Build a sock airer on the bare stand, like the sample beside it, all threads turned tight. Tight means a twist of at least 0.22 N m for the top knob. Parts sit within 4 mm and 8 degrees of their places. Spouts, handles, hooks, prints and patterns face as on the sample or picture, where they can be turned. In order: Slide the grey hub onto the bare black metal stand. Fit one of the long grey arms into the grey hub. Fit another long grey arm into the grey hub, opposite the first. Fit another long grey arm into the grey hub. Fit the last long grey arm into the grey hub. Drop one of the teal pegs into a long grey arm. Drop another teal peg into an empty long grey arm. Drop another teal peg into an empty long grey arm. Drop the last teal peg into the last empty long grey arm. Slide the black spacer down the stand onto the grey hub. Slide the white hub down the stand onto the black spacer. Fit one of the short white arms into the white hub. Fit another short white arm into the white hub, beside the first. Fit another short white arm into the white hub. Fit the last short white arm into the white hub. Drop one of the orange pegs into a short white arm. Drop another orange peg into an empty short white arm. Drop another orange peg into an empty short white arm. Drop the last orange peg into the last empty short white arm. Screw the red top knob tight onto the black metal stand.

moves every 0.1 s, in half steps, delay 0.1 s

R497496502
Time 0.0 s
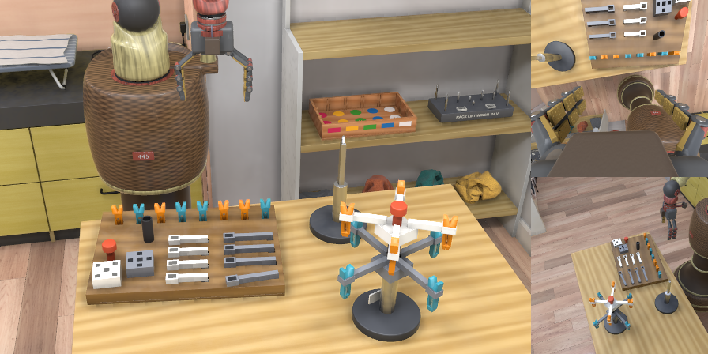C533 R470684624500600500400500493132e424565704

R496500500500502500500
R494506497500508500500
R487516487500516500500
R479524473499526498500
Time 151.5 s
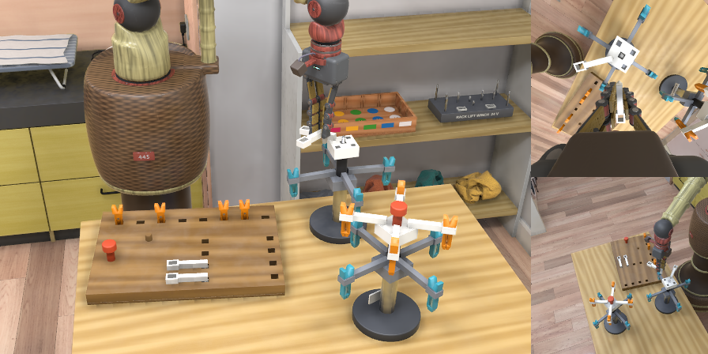C533 R532688600499600500575501433011e462592675

R518508508501480497500
R508510505501486497500
R502508503
R499506503
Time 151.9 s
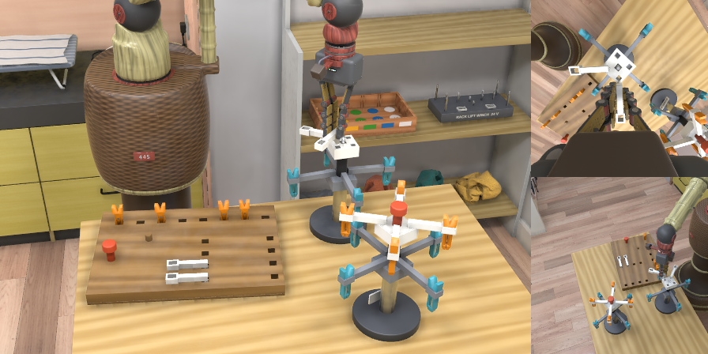C533 R538690601500600500584500446011e466595674

hold
hold
hold
hold
hold
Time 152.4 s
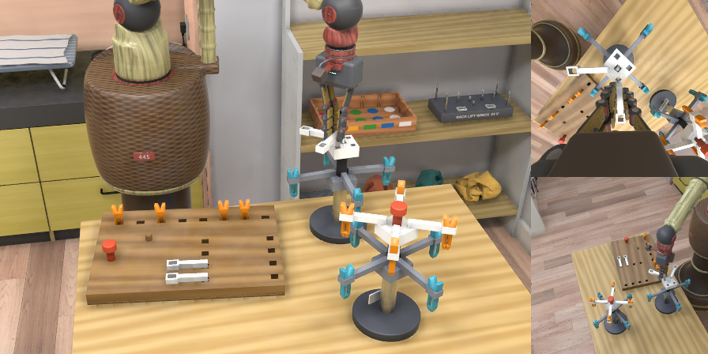C533 R538692601500600500584500446011e466595674

hold
R500500507500498500500
R500502512
R500502512498498501500
R500500507
R499504505500498500500
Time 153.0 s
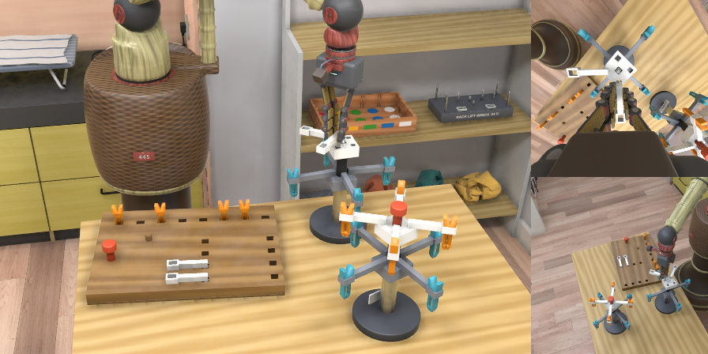C533 R539693603500600500585500447011e466595675

R498510504
R497518502
R497522502
R497520502
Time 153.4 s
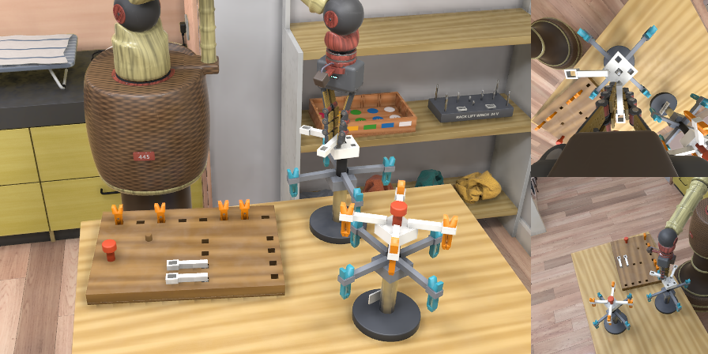C533 R539696603500600500585500448011e467596674

R498514504
R496506505
hold
hold
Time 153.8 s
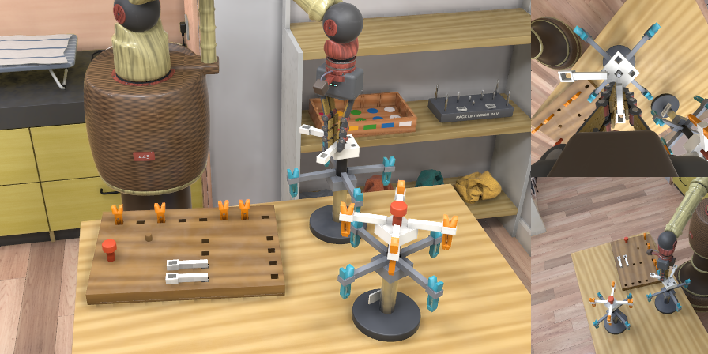C533 R539699603500600500585500448011e467597674

hold
R497498502500500500513
hold
hold
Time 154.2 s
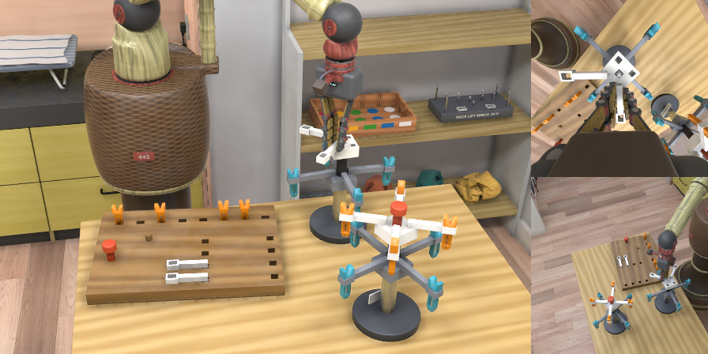C533 R539699603500600500585500448011e467597674

hold
hold
hold
hold
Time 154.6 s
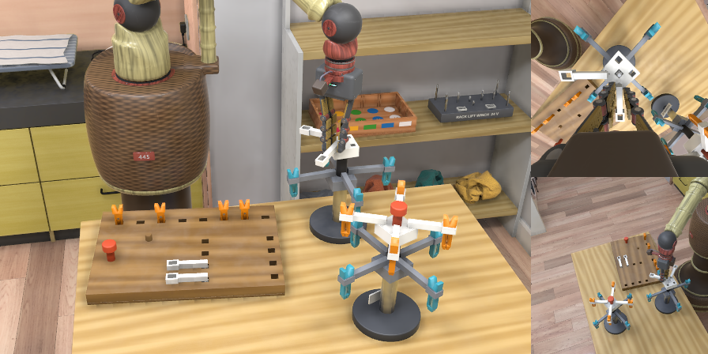C533 R539699603500600500585500448021e467597674

R499498503
hold
hold
hold
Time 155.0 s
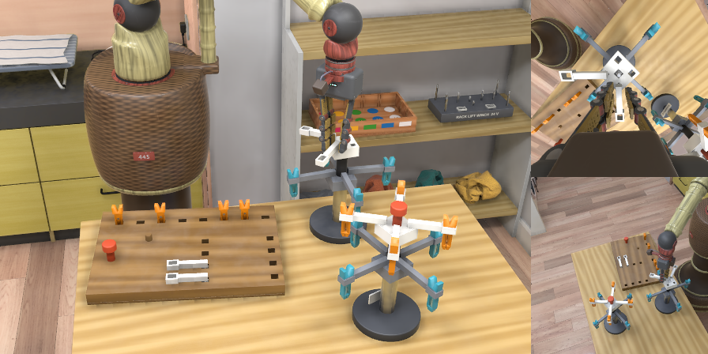C533 R539699603500600500585500448024e467597674

R497486502
R497474502
R497462502
R494462501500502500500
